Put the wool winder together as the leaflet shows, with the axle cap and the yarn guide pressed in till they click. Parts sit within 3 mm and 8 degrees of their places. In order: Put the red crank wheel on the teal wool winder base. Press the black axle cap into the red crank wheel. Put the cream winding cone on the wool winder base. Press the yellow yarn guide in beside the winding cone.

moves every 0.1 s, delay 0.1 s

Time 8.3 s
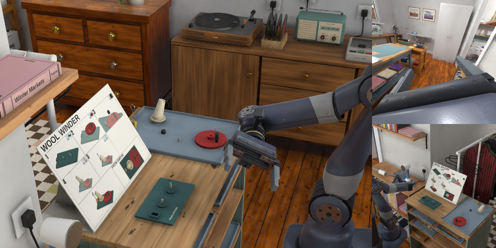C531 R536684492487507401410457509110e613640522

hold
B499497500
B498488500
B495476500
B493465500
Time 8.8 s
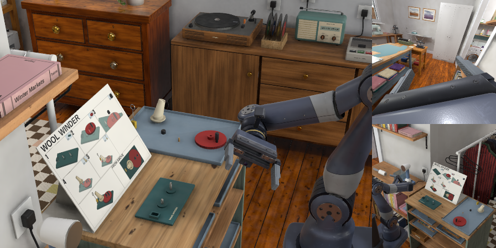C531 R537684494487508401410457509110e614640524

B491455501
B489447501
B487441501
B487438500
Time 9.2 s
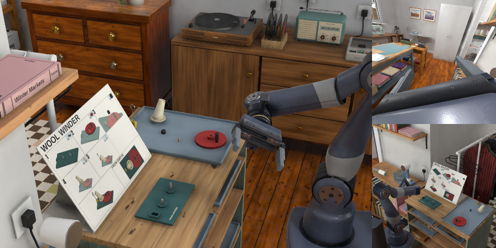C531 R544684515487507401410457509110e620640542

R500500500 B487437500
B488439501
B489443501
B489448501
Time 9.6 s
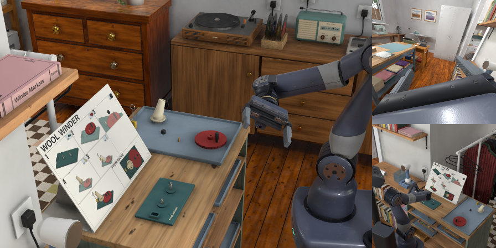C531 R552684541487507401410457508110e629640568

B491456500
B493465500
B495477500
B497489500
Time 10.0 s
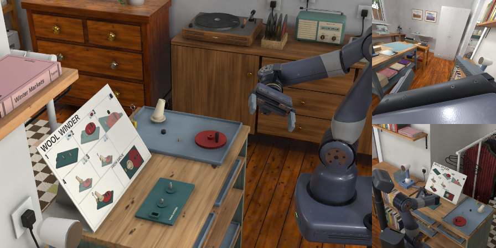C531 R558684560487507401410457508110e636640590

hold
hold
hold
hold
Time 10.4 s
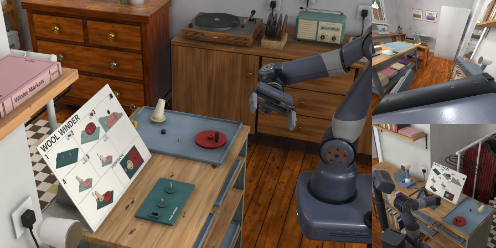C531 R559684560487507401410457508110e636640590

R497505509501500500460
R494511518504501501460
R490516526510502502460
R488518530516502503460
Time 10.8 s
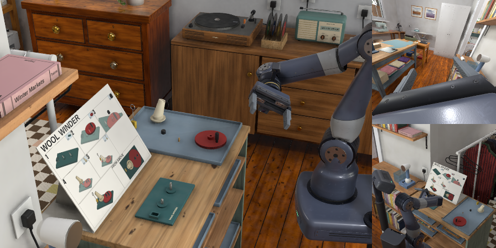C531 R557687565486512402410456507092e633640591

R488519532523503504460
R488519531527504506461
R489518531529504506500
R489518531529504506500
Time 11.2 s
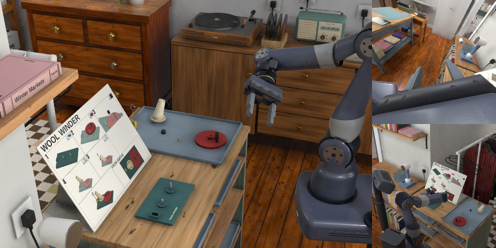C531 R552695579480544412414450495056e631640590

R488518532530503506500
R487519534530503505500
R487520536529502505500
R487521538530502505500
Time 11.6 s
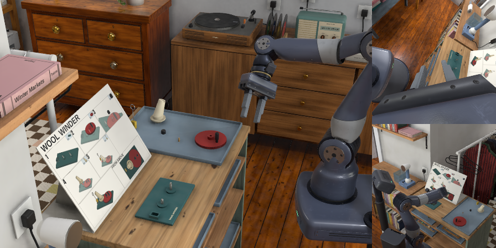C531 R546705596471578445418450473040e635640588

R485522540530501505500
R484523542530501504500
R484525544529500503500
R483527547529500502500
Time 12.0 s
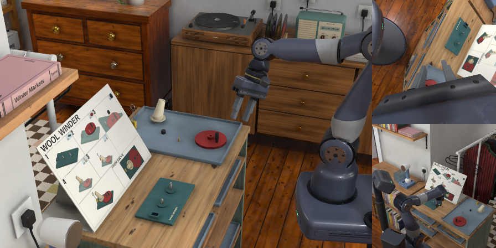C531 R540713612467592478419460456040e635640589

R483528548527499501500
R483529547525499500500
R483529545522498499500
R483529544519498498500
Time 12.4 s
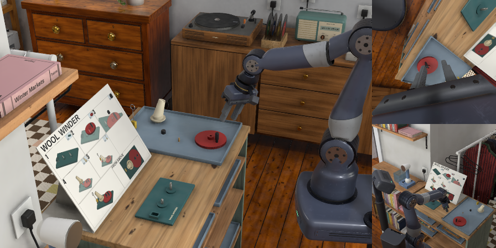C531 R533726632466593514421480442040e627639594

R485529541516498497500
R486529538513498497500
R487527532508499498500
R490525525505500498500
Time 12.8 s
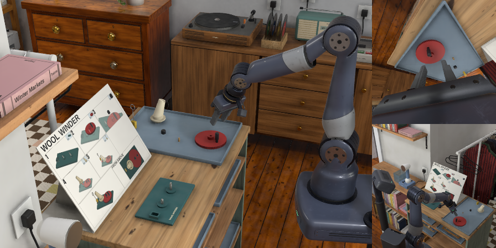C531 R526738650470590532423497437040e612639600

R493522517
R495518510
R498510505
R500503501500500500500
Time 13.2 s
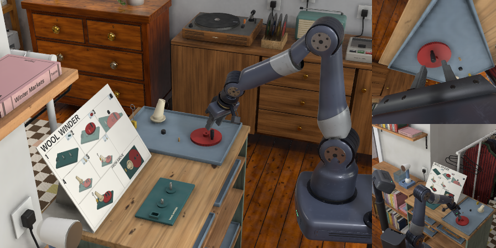C531 R523747656471589535423500437040e601642606

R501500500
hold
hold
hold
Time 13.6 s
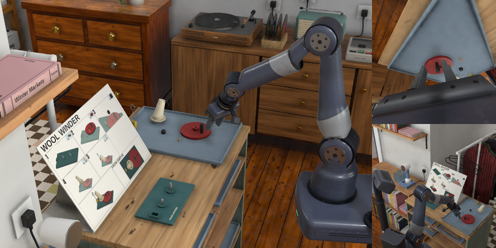C531 R523747657471589535423500437040e600642606

R496500505500499500500
R491500510
R487500515500499500500
R484500518
R484500519500499500500
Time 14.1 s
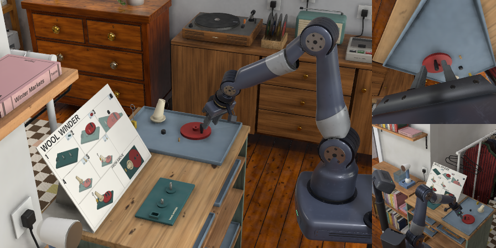C531 R520747661471589535423500436040e597643609

R485500518
R488499514501499500500
R490499511
R495499506500499500500
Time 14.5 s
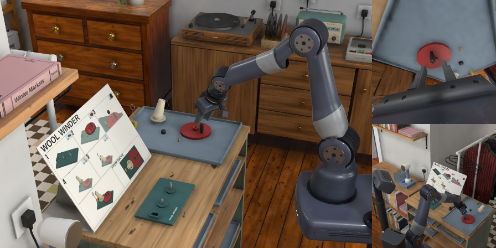C531 R513747669470589535424501435040e590646614

R499500502
hold
hold
hold
hold
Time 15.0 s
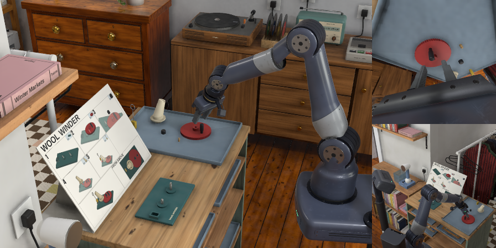C531 R512747670470589534425500434040e590646614

hold
R501499500
hold
R501499500
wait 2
R496506504502500502500
R492513509504500504500
R492519510503500503500
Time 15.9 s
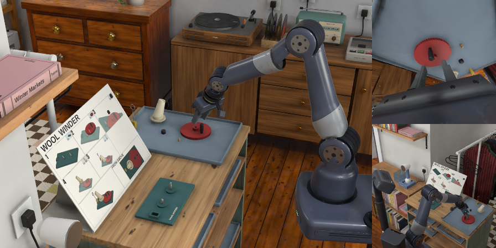C531 R511749671469588536425500434040e589647615

R494521508
R496518505
R498513503
R499506502
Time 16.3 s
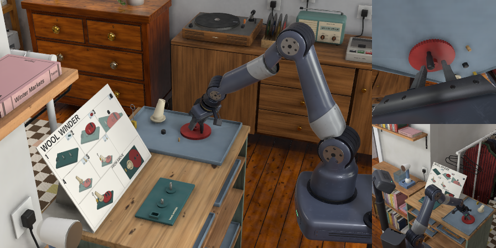C531 R508758674467587538425500434040e582651619

R500502501
hold
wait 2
R501499500500500500460
hold
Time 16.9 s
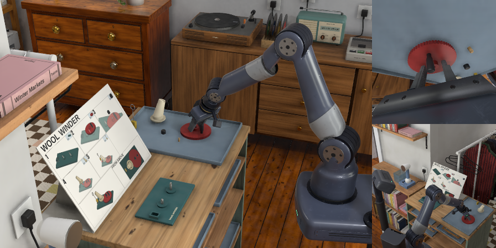C531 R508759674467587538425500434040e582651620

hold
hold
hold
hold
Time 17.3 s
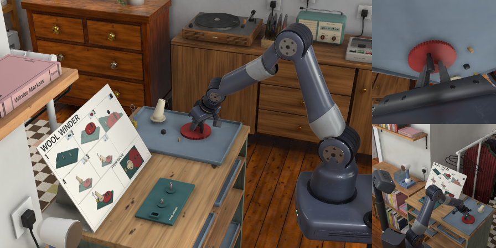C531 R508759674467587538425500434024e582651620

R500495499
R500486499
R499478495500498500500
R498473485500496501500
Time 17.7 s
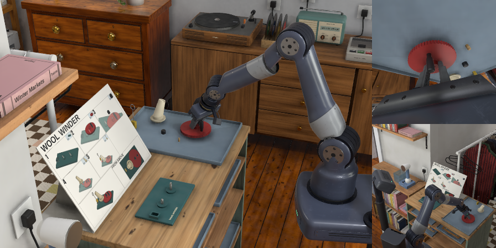C531 R508755674467587538425500434023e583650619

R495474474500490500500
R492478464500481500500
R491484460500475500500
R491487460500472500500
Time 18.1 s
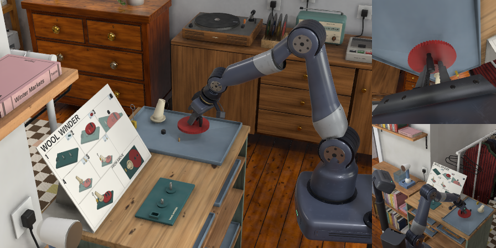C531 R505745661460586530440500420023e590646613

R491490461500472500500
R491491459500471501500
R491493458499470500500
R491493458499470500500
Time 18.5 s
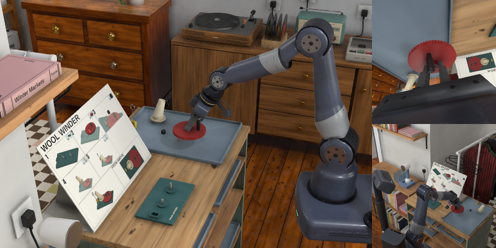C531 R500741644451586511479501402023e594644608

R490494458500470500500
R491495457500470500500
R491496456499470500500
R491497456499470501500
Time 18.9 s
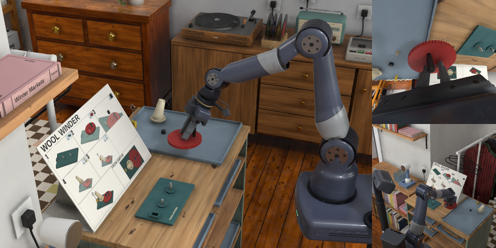C531 R496738625452587489524501403023e594644607

R491498457500469500500
R492499458500470500500
R491500457499470500500
R492502458499470500500
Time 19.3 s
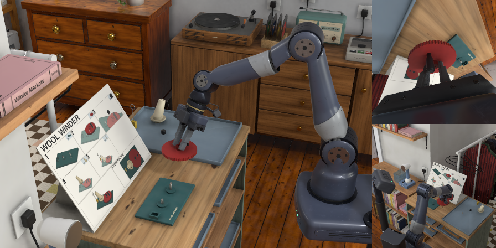C531 R492738606462587468565501424023e588646606

R492504459500472500500
R493506461500475500500
R494508465499480500500
R494510471499487501500
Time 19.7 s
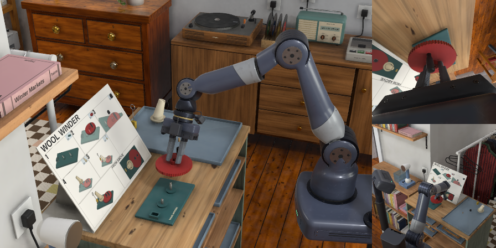C531 R488740588478587456590500455023e577650603

R496512479500492501500
R498513489
R500510496
hold
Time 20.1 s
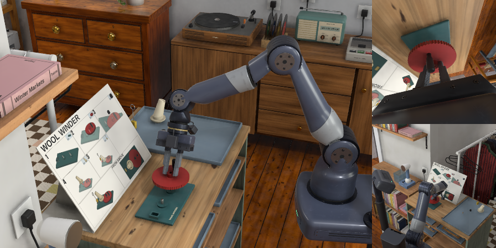C531 R486746580482587453594500465023e571654601

R501499501500500500500
R501499501
hold
hold
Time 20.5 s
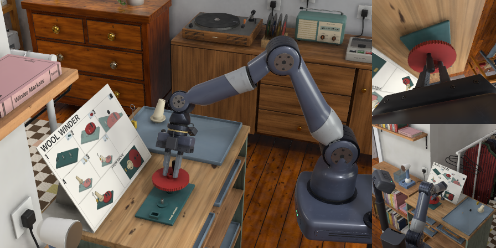C531 R486747580482587453594500465023e571654601

hold
R501498501
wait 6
R501502500
R501505499
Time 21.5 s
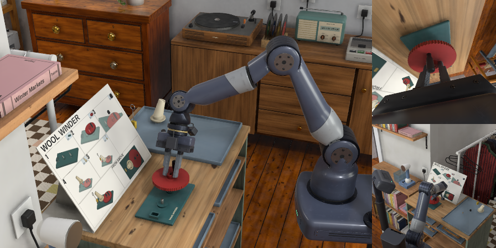C531 R486747580482587454594500465023e571654601

R501506499
R501505500
R501504501
R501504501
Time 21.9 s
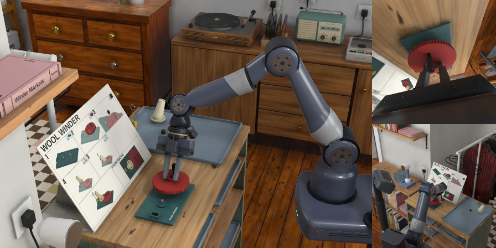C531 R486750580482587453594500465023e570655601

R501503501
R501503500
R501505500500499500500
R501508500
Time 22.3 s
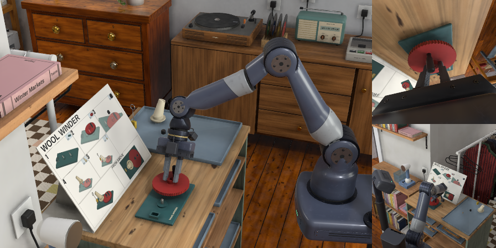C531 R486752580482587453594500465023e569655601

R501508501
R501508501
R501506501
R501504500
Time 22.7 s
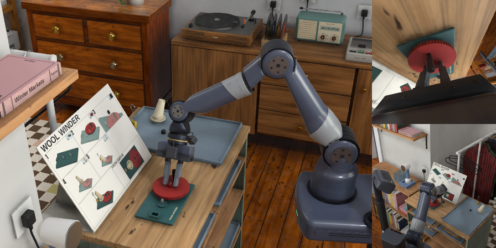C531 R486756580483587453594500466023e567657601

hold
hold
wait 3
R501500500500500500511
hold
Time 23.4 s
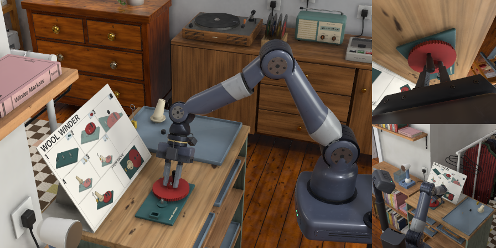C531 R486756580483587453594500466023e566657601

hold
hold
R501494502
R502486505
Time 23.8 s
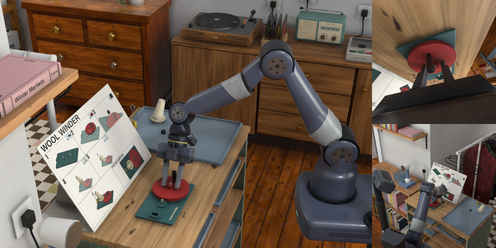C531 R486756580483587453594500466034e566657601

R504476510501502500500
R505468515503505500500
R504464523506511500500
R504463533509519500500
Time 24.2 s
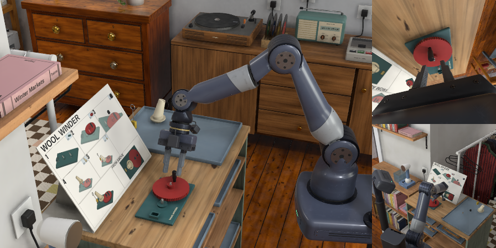C531 R487743587479589459590502457034e575651602

R504467541510524500500
R502473548509527501500
R500481553508528502500
R500488555506527503500
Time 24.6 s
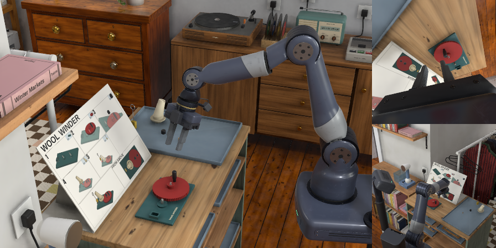C531 R488732604468592479571509430034e584647602

R499495556504527504500
R497500557502527505500
R497505556500526505500
R496509554498525505500
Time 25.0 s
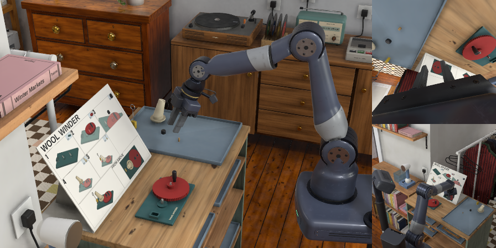C531 R488730629457591499537516408034e588645606

R495512553497525505500
R495515552495524505500
R495518549493522504500
R494521547493521504500
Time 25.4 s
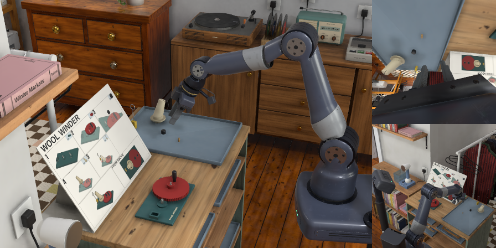C531 R486736652453588510500511401034e585648612

R493522540494517503500
R493521532495512503500
R494520523497507502500
R495518514499504501500
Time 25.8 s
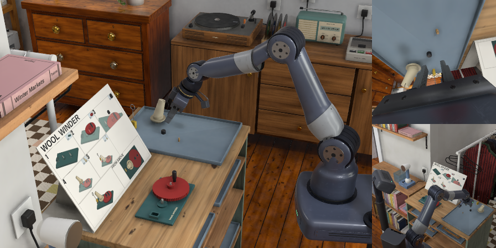C531 R483746668452587513477501403034e577654622

R497513507
R499506502500500500500
hold
hold
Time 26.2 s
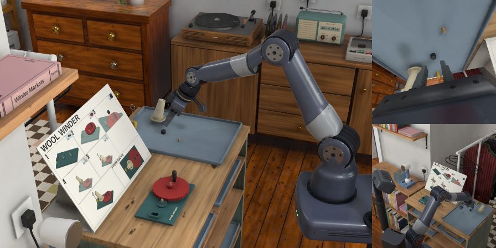C531 R481750671452587513475500403034e573658625

hold
R501499500
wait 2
R499507501
R496515501
R495519502
R494517502
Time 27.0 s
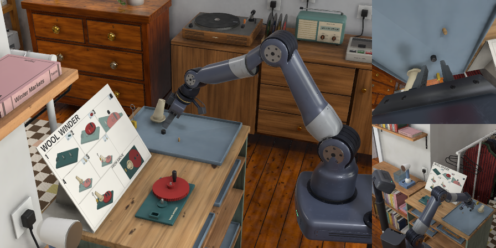C531 R481754671452587513475500403034e571659626

R495515501
R497511500
R499505500
hold
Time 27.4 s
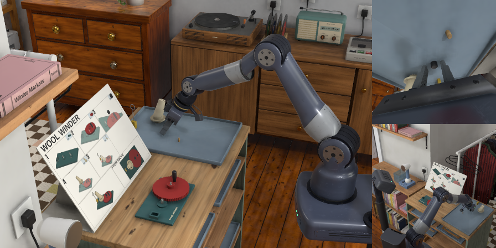C531 R478761672452587513475501403034e568663628

hold
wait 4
R501500500500500501466
hold
R501499500500500500500
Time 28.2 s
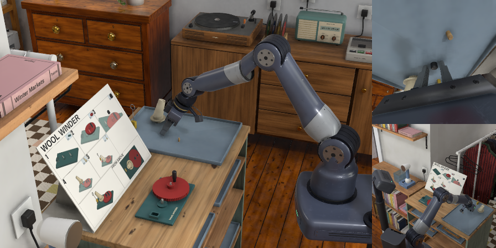C531 R478761672451586513475500403025e568663628

hold
hold
hold
R501494500
R501486499
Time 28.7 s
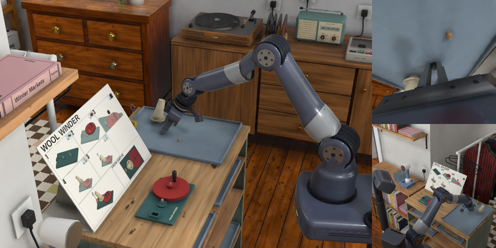C531 R478761672451586513475500403017e568663628

R502479492500501500500
R503476480500503500500
R504476467500506500500
R505479458500510500500
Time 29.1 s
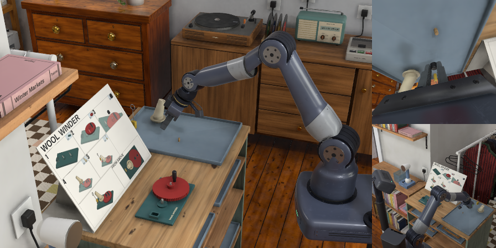C531 R479752666452586515472500404017e571659624

R506483453500512500500
R506486452500513500500
R506488451499514500500
R506490450499514500500
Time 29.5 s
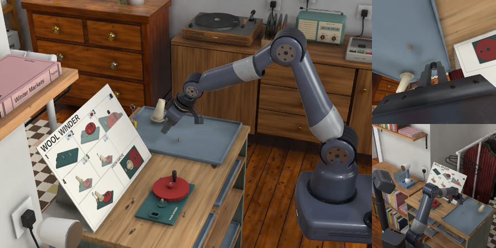C531 R481745646455586523455501411017e577652611

R506492450500514500500
R506493449500514500500
R506494448499515500500
R506496448499515500500
